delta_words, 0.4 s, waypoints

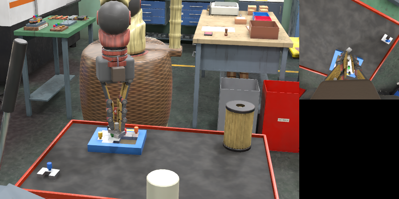R -85 455 1027, 0 100 -1, -96 0 -28, 10. Camera 559, 0 35 94, 100 -1 0

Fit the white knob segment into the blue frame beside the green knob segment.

R right 7 down 3 away 33 cw 33 close 10
